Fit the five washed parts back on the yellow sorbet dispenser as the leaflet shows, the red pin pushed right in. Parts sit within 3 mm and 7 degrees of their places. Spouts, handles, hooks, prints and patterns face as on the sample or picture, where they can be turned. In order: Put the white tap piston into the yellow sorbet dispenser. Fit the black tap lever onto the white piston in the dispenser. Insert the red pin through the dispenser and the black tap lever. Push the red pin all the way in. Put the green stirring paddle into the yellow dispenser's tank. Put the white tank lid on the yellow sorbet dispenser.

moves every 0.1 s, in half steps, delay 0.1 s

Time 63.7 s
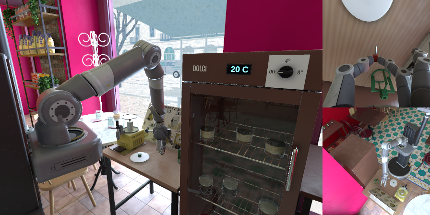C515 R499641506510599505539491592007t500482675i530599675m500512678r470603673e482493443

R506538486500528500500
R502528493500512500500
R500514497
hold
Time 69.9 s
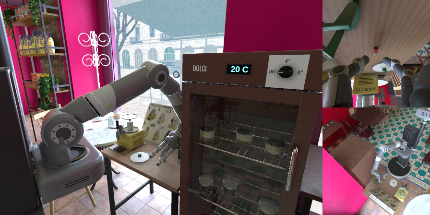C515 R503643502454586522444491418036t500469675i530625657m500528678r470624657e490513434

hold
R497514500t500503500m500496500
R494528500t500504500
R494534500500502500500m500496500
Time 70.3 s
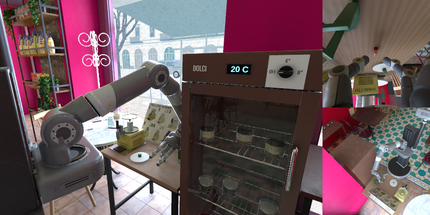C515 R502645501454586522444491418035t500470675i530625657m500527678r470624657e490514434

R494530500t500504500m500495500
R496524501t500504500
R497516503m500495500
Rt500503501m500495500
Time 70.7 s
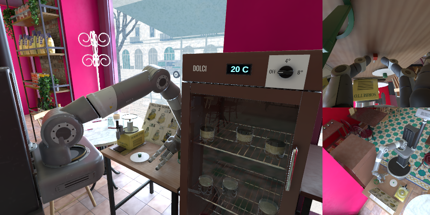C515 R501651502454586522443491418024t500475675i530625657m500522678r470624657e491518435

Rt500503501m500495500
Rt500503501m500495500
Rt500504500m500495500
Rt500504500m500495500
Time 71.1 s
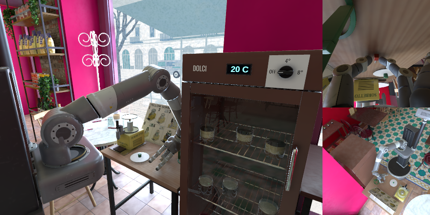C515 R502651502455586523443492418015t500477676i530625657m500516678r470624657e491518435

Rt500505500m500495500
Rm500495500
Rt500501500m500498499
Rt500504498i500498502m500493496r500498502
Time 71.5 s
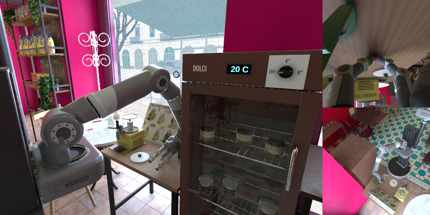C515 R502651502455586523443492418009t500480676i530625657m500512679r470624657e491518435

Rt500508497i500494506m500488494r500494505
Rt500507498i500495505m500490496
R499502499t500502500i500501500m500498500r500500499
R500496500t500499500i500504496m500503501r500505496
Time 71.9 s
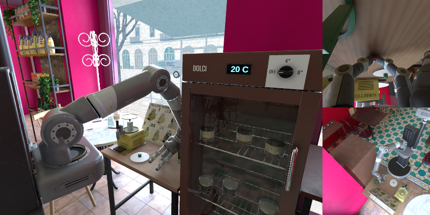C515 R501651502455586523443492418006t500480675i530621661m500510677r470620661e491518435

R500496500495500497500t500497500m500504501
R499496501491500490500t500496500m500505500
R496496504487498482500t500495500m500506500
R496496504484498476500t500494500m500511500
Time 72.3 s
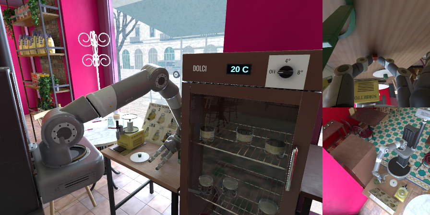C515 R501651502458588520443491418013t500478676i530624657m500514678r470624657e489516438

R496498504483500475500t500497500m500509500
R497498503481500476500
R498496504483498475500r500501499
R496498504483498475500
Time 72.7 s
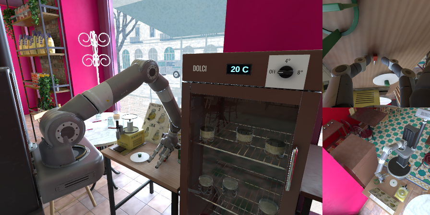C515 R501650503473596508442491419027t500474676i530624657m500523678r470624658e478509447

R496498504484500479500
R497498503489500485500
hold
R501500499497500497500
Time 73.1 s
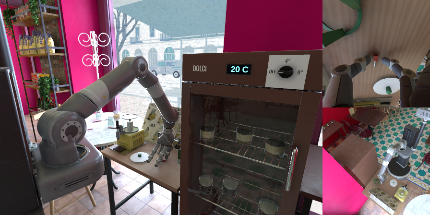C515 R501650503488599498441491420028t500474676i530624657m500524678r470623658e466507455

hold
hold
R499506499500498500500t500504500m500496500
R499510499t500505500m500495500
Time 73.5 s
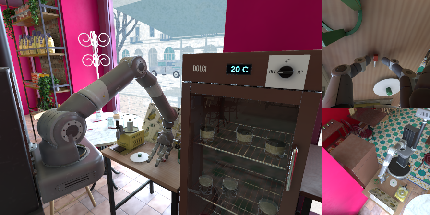C515 R501650503489599497441491420028t500474676i530624657m500524678r470623658e465507456

R497510500500498500500t500505500
R500506500t500505500m500495500
R499506499t500505500m500495500
Rt500505500m500495500
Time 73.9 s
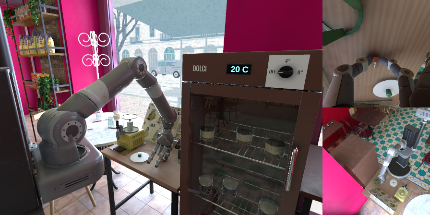C515 R501651503490599497442492419018t500478676i530624657m500519678r470623658e465508457

Rt500505500m500495500
Rt500505500m500495500
Rt500501500m500497499
Rt500504498i500496504m500492496r500499501
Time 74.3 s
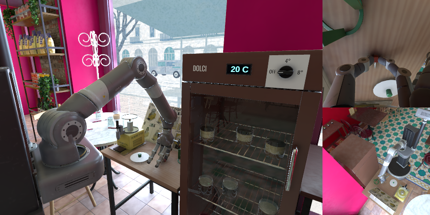C515 R501651503490599497442492419009t500482676i530624657m500515679r470623658e465508457

Rt500508496i500493506m500487493r500495505
Rt500509496i500493506m500486494r500491507
Ri500492506r500492507
R497504497t500509497i500492506r500492506
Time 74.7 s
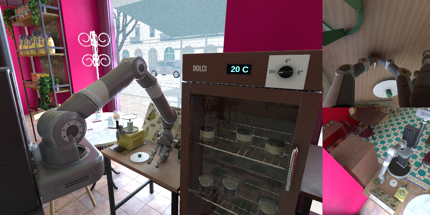C515 R501651503490599497442492419007t500483675i530618663m500513677r470616664e465508457

Ri500492506r500492505
R497498497i500492505r500492505
R497492497i500492505r500492505
R500484500i500492505r500492505
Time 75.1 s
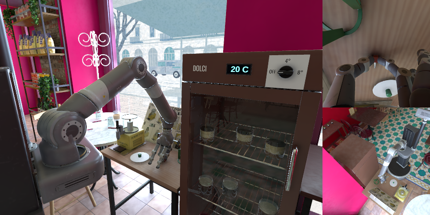C515 R501651503490599497442491419007t500483675i530608670m500513677r470607670e465507457

R500480500i500492504
R499480501
R496478501
R493466501i500495502
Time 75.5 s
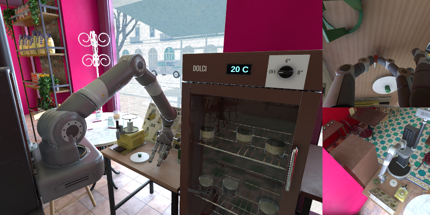C515 R500647503490599497442491419007t500483675i530599674m500513677r470600675e464505456

R490452501
R490444501
R490446501
R491460502
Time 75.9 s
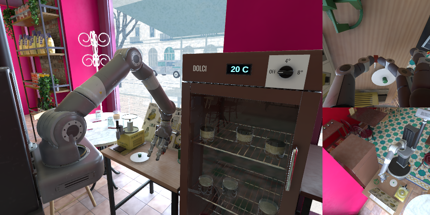C515 R498636503490599497442492419007t500483675i530595676m500513677r470600675e460498453

R493476501
R499490501
hold
hold
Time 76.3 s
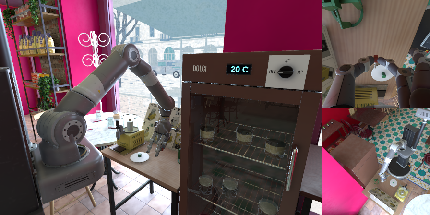C515 R497632504490599497442491419007t500483675i530595676m500513677r470600675e458494452

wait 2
R497500500
R494500500
R490500504501500499500
R486500505
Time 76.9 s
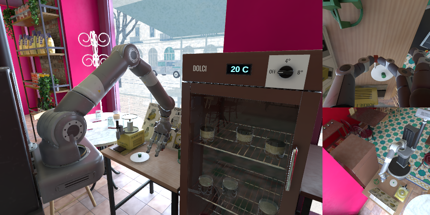C515 R497632504489599497442491419007t500483675i530595676m500513677r470600675e458494452

R481500506501500499500e483494505
R480498507504500499500e475492509
R475498509504498499500e470490508
R471498510503498497500e467490508
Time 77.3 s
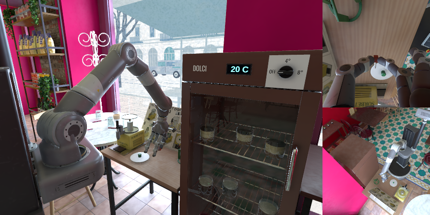C515 R493632505490600499442493419007t500483675i530595676m500513677r470600675e454493453

R467498511504500496500e463488509
R464496511504500496500e460486509
R463492512504498496500e457486509
R461492513506498497500e451488509
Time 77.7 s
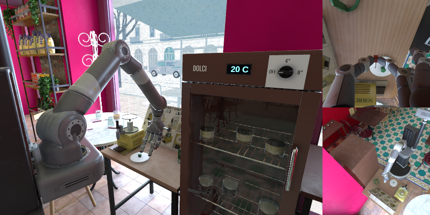C515 R486631507493600502442497418007t500483675i530595676m500513677r470600675e446490455

R460492515506500497500e449488509
R458488516506500495500e449486506
R458486516506500495500e446486503
R457484515506502497500e443488503
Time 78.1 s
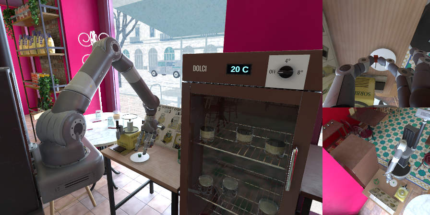C515 R477629511496600506443503418007t500483675i530595676m500513677r470600675e436488457

R459482518507502496500e443488503
R459480518506500495500e443488500
R461480516506500495500e442490498
R461480516507500496500e442492495
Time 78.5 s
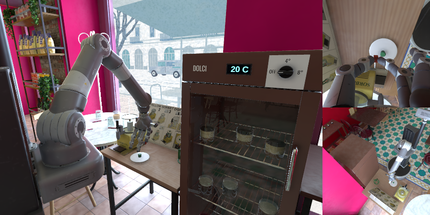C515 R468625515499599511443509419007t500483675i530595676m500513677r470600675e423485457

R461478516506502497500e444492494
R464476516504502496500e445494493
R464474516504502496500e445494490
R465476515504502496500e447494489
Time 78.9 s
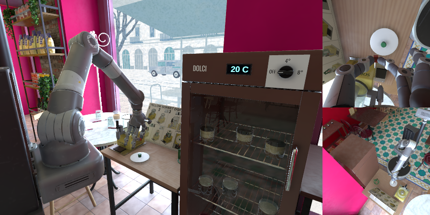C515 R460620519502599516442514420007t500483675i530595676m500513677r470600675e411483455

R465476515506500497500e450496489
R468476515506500497500e450496489
R469476514504502496500e451498487
R470476511504502496500e455498486
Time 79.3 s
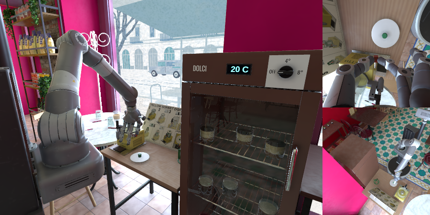C515 R452615522505598520442519421007t500483675i530595676m500513677r470600675e400482453

R472476511504500496500e458498486
R475478509503500497500e461500487
R475480509503502497500e464502487
R478482509503502497500e467502487
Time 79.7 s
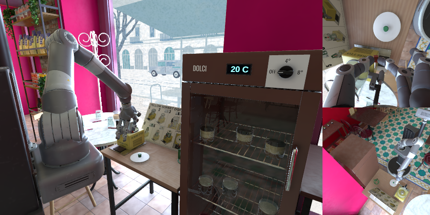C515 R446610525507597523442523422007t500483675i530595676m500513677r470600675e390482450

R481482509503500497500e472500490
R484484506503500497500e475500490
R486488505e478502490
R487490504503500500500e485502492
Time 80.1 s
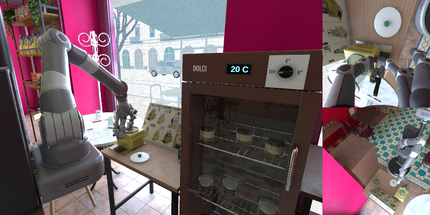C515 R442606526510596525442526423007t500483675i530595676m500513677r470600675e384482447

R491492502
R496494501
R497496500
hold
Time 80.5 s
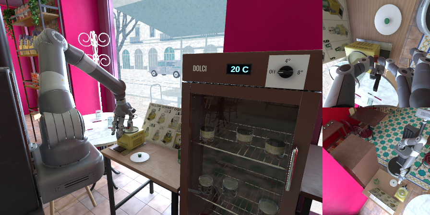C515 R440604527510596526441527423007t500483675i530595676m500513677r470600675e381482446

hold
R500500500
hold
R499500501
R495504507
R492510512501500499500
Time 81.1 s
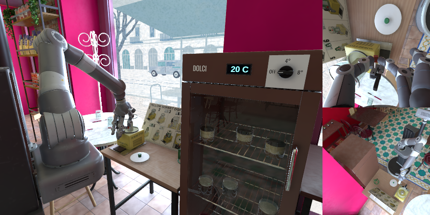C515 R439604527509596526441527423007t500483675i530595676m500513677r470600675e381482446

R485516522
R480520529t500509496m500488495
R480518526
R485512519
